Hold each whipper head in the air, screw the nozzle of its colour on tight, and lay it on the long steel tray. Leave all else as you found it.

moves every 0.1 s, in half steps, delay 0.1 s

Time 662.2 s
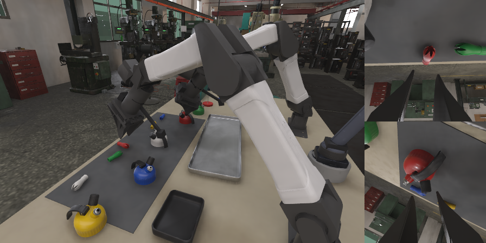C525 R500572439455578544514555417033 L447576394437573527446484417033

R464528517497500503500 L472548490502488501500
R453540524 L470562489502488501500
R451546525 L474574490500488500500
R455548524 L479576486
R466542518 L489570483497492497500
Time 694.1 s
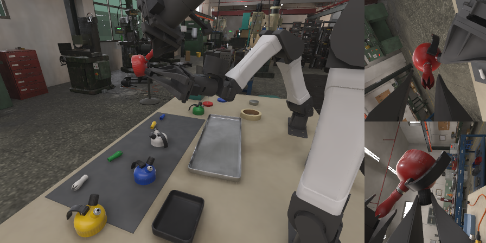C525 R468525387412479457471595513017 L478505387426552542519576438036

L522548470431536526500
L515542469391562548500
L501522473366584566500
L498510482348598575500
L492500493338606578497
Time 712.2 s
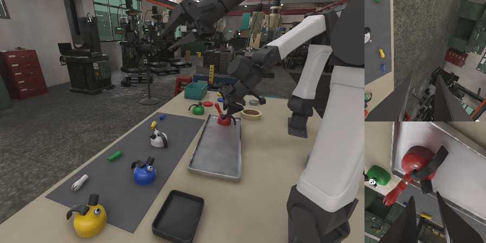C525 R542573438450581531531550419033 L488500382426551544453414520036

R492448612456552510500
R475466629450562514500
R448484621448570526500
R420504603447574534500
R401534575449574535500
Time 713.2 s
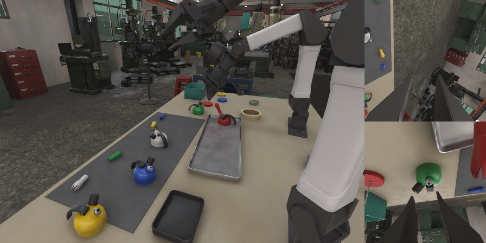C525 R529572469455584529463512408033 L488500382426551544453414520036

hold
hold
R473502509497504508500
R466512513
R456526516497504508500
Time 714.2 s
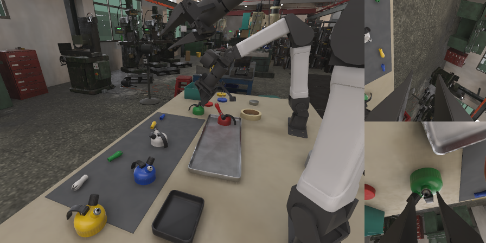C525 R523580471456585528459508409033 L488500382426551544453414520036

hold
hold
hold
R500518500496502499500
hold
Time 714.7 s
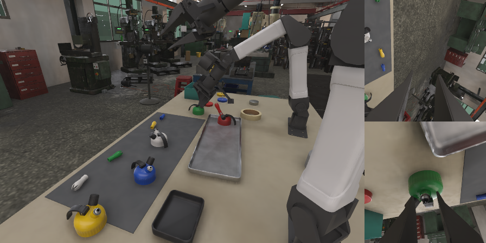C525 R522582472455585528459508409033 L488500382426551544453414520036

hold
R503518499496502499467
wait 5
R502482501498502499500
R504454501500504500500
R508448495499522496500
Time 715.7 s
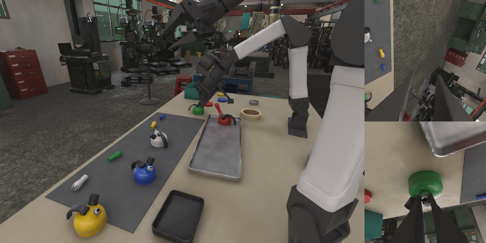C525 R522582472455585528459508409014 L488500382426551544453414520036

R511446487499546491500
R503444480504576495500
R494448470511598500500
R483462460517608506500
R475480457521610512500
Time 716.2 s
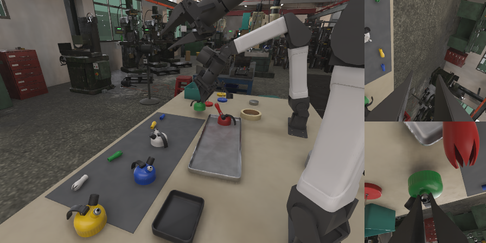C525 R522574469464586535442508419014 L488500382426551544453414520036

R469502461522594514500
R468518471522572516500
R476540485516548514500
R487558495512526509500
R496560501506512502500
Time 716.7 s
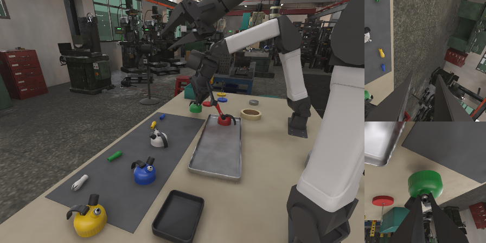C525 R516574460479581554412509453014 L488500382426551544453414520036

R502558501501504498500
R506552500499502496500
R504540501499502496500
hold
hold
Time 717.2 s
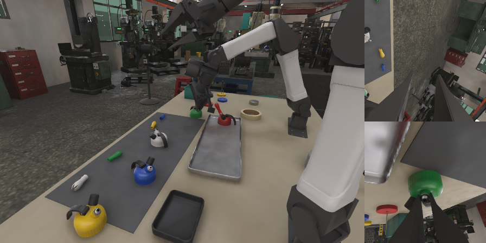C525 R516580459482581556411510456014 L488500382426551544453414520036

R499514502500500500519 L494506487513482492493
R497494503499500502500 L483530488526466480500
R501472498501502503500 L474560489543446469500
R507450492 L467586497555428458500
R518432481498502499500 L460608500564414451500
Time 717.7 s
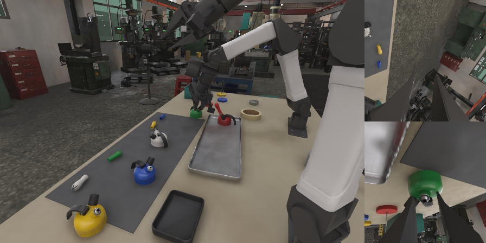C525 R516580459482581556411510456033 L486503381425552541446416506029

R526416469491498495500 L457616506570406449500
R537418462474486482500 L456614505575400452500
R547424459450474469500 L452610504575396457500
R545430469422460468500 L448608503576394461500
R538434482399448474500 L449610501574392465500
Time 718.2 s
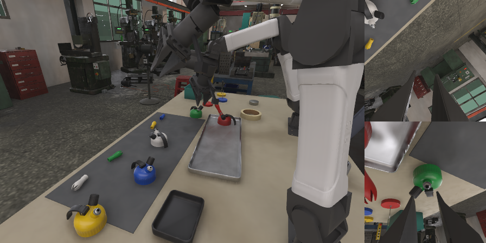C525 R519571456485587548413512452033 L478522382425561524436441451029

R526452505384440490500 L447608500573392469500
R512482519380436508500 L448608498572390473500
R502522524385436529500 L445604499571388479500
R494550528394440547500 L442602500570386483500
R492564529409452558500 L439600499568384488500
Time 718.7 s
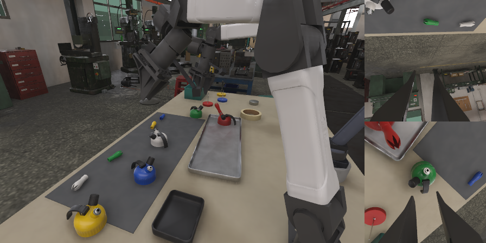C525 R521564463479597491427478435033 L469541382428569506469477408029

R494570530425464560500 L435600498567384490500
R501568520446478544500 L426600492565382496500
R505558510465488528500 L422600487562382499500
R502538501479494516500 L418598481561382503500
L417596476556384505500
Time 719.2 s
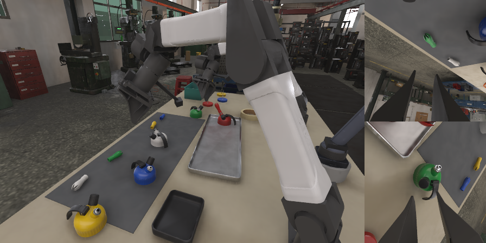C525 R524575470462581455444441442033 L459559381435575489528511405029

L423590472549392507500
L429584468540406508500
L444568471525430507500
L460552475513454505500
L473532482
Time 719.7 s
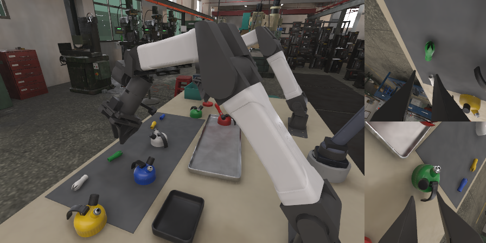C525 R523575470460579453446439443033 L448574377443579476570530436029

L483516489501484503500
hold
hold
R490526486493500502500 L483526494
R480536478 L479544493497494503500
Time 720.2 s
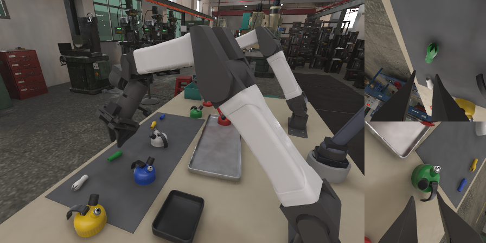C525 R523575470460579453446438443033 L446575376444579474574533442029

R473550469490502503500 L474564490499492504500
R471558462 L470576489
R473562458489500500500 L476580485499490504500
R479560463490500498500 L483578481497492501500
R487548472491500497500 L489566483496492501500
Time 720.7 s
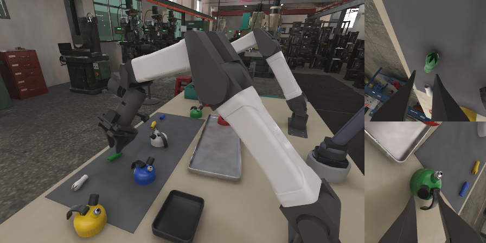C525 R520581466459578452447437443033 L444582376444579474575534443029

R495536479 L493552485496494499500
hold
hold
L494530487
R498514487492500497500
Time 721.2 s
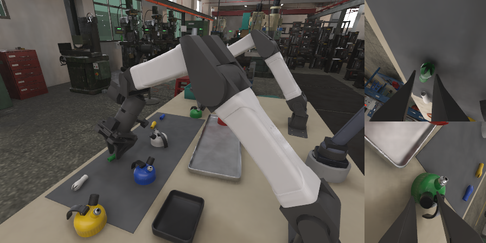C525 R519584464459577451447437444033 L443586375444579473575534443029

hold
hold
R500514487492500497467 L497530486496496499471
hold
hold
hold
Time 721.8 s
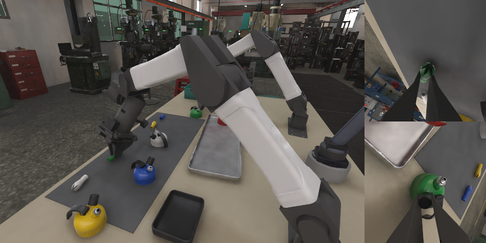C525 R519584464459577451447436444018 L443586375444579473575534443014

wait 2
R495504496498500499500 L495484496499498502500
R492494504501500504500 L493442508507500505500
R490492503 L486410533525508507500
R490488503 L476382561547518511500
R490468503502500507500 L472362590573530516500
R486444503505500510500 L470338606594544521500
R472418496510500519500 L473310609607556532500
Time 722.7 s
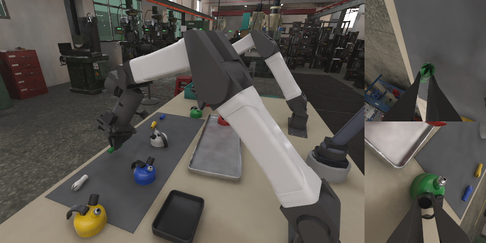C525 R519584464459577451447436444018 L442577381442581488572543445014

R452392487521498529500 L484290603610568542500
R426360469533494550500 L505276593606576553500
R402334448546490574500 L528264580600582564500
R385308429551486595500 L559256572594584574500
R385298412551484606500 L593252566586586584500
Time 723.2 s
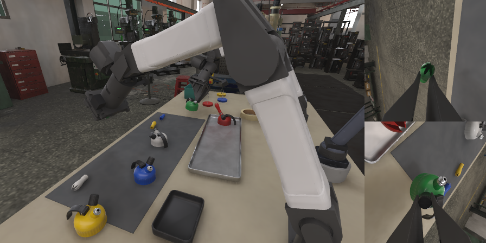C525 R512571460448575458460436434018 L440551393435560547546580461014

R389296402545484610500 L636266566581588589500
R390294399541484615500 L677288564573588592500
R394290398534486617500 L708318549567588592500
R397286397529486619500 L730348534561586590500
R398294395522484616500 L743376517554582587500
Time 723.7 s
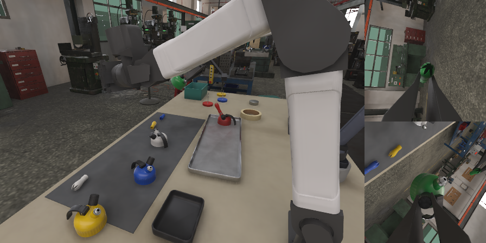C525 R496542441419546464505444417018 L461522402451510587499599488014

R398304393514484614500 L737400496549576583500
R411306398510484608500 L712422479542566577500
R428316404505484598500 L680438472536556566500
R446362425501488573500 L621454482526542552500
R461410450499492549500 L565466498517528536500
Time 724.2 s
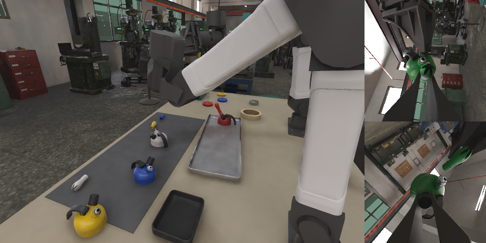C525 R482515422410502456541464416018 L495513403489478597466592517014

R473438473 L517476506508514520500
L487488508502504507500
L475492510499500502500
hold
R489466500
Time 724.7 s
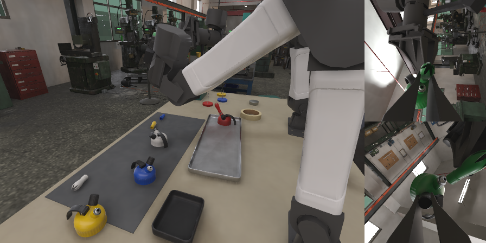C525 R480510417412492453547470417018 L498509403498473596458588524014

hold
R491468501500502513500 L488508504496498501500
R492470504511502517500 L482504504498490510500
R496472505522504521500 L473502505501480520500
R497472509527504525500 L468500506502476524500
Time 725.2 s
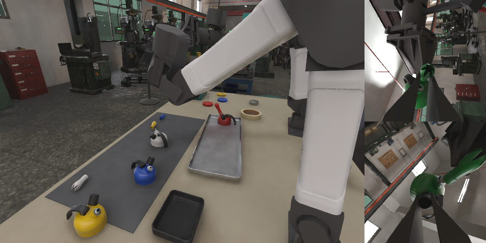C525 R479510417412492453547471417018 L497509403498473596458588523014

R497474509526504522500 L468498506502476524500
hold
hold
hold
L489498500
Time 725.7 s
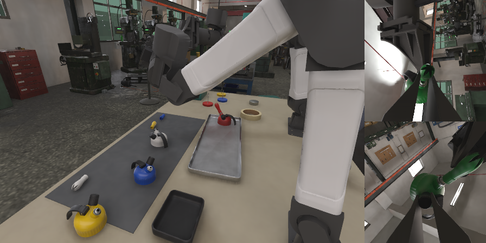C525 R479510418412492453548483414018 L495509404493472596447583520014

hold
hold
R498472506494506506500 L490488498503496491500
R497470509485510501500 L488480498507494481500
R496470511481510500500 L488478498508494477500
R496470511481510500500 L488478498508496477500
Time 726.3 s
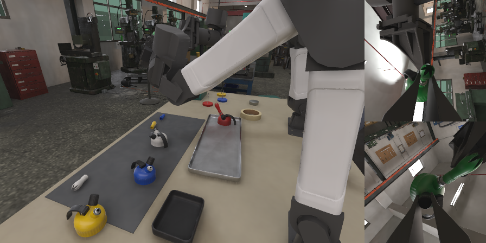C525 R479510419412492454547482413018 L494509404491471595448583520014

hold
R500472506490506505500
hold
L496488499
hold
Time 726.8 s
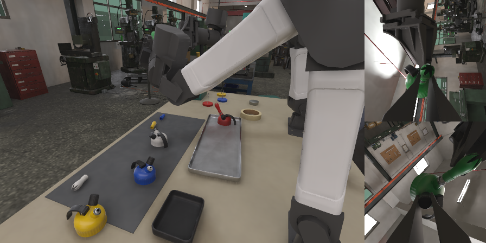C525 R478510419410492457544475414018 L493508404488471595454586521014

hold
R504474499503498510500 L494488498504496499500
R506476496508494513500 L492488499504494499500
R506476494510494514500
L492488497
R505476493508494513500 L492490497504494501500
L494490498
hold
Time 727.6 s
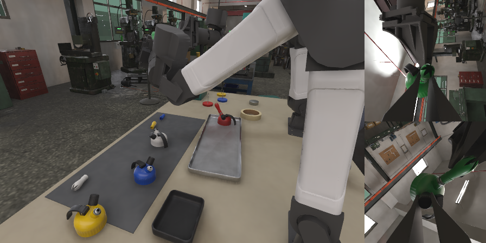C525 R479510419411492455545477414018 L493507404487470595454586521014

hold
R502476501503498510500 L485504507483482511500
R501476503501500509500 L476518513460468522500
R501474504 L469530508435454534500
L465540498414444543500
L464540481401436551500
R501472496 L465538466393430555500
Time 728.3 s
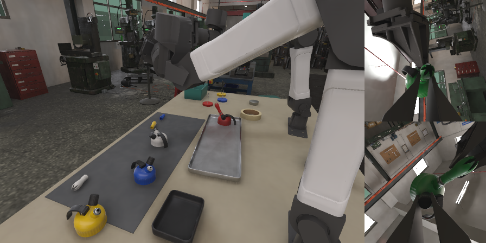C525 R478510420410492456545478413018 L492507405480483596444583503014

L462542459386426557500
L459546453382424557500
L459536449383424558500
R501472498497500509500 L465524445385424559500
L472514449392428559500
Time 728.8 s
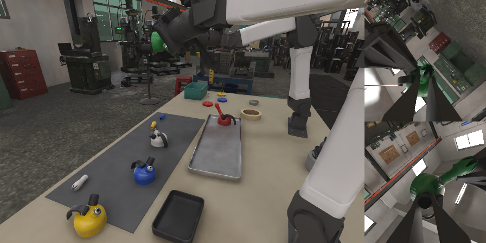C525 R479510419411492455545479414018 L491507406449518584432551448015

L481508459399434555500
L489504471417446547500
L496502482
L507502481465478519500
L517500483487490506500
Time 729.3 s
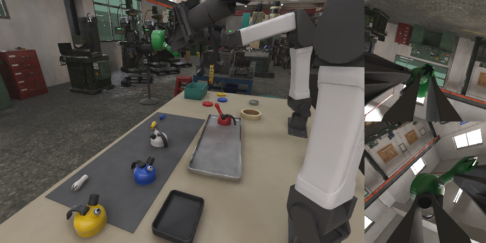C525 R478509419411490455546479414018 L491506407421532553445503417015

L519500481497498501500
L516502485
hold
hold
hold
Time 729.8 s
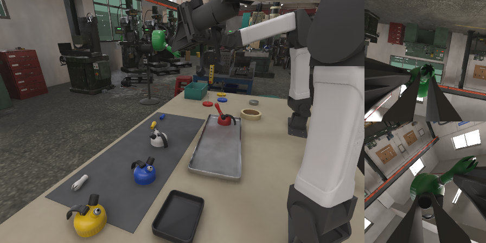C525 R479509419412490454547479414018 L492506406418531549448498414015

hold
R501478504499502508500 L519498494507504498536
R499478502497502508500 L524496498516508497500
R489494502486506503500 L534504495526524488500
R475514504473512499500 L543514492533542478500
R462526510462520495500 L541520492539556467500
